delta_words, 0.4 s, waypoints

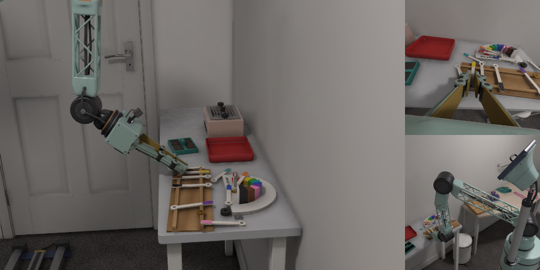R -85 607 1354, 81 59 0, 0 0 -100, 10. Base. Camera 649, -1 35 94, 100 2 0

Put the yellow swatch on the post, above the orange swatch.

R right 87 up 65 near 59 tipaway 1 ccw 25 tipright 4 close 3 B500500500
